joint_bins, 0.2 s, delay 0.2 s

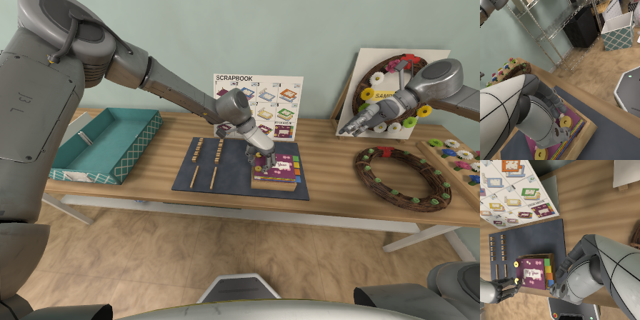R joints 49 87 -53 81 -45 79 -133, 545 -375 236, -38 86 -35, 57 -8 -82, 5, tips 16 35 135, 17 66 135, 7 47 80, -11 44 71. L joints 108 30 -122 91 -9 37 83, 509 -93 112, 0 1 -100, 50 87 1, 25, tips 15 -30 134, 25 -72 136, 7 -71 136, -11 -44 71. Torso joints 670. Base. Head -3 48. Camera 135 -7 566, 67 -3 -75, -5 -100 0

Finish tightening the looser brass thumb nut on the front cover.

128 128 128 128 128 128 128 13 128 128 128 128 128 128 128 128 128 128 128 128 137 126 118 154 147 69 165 62 128 128 128 128 128 128 128 128 128 128 128 128 128 128 128 128 128 128
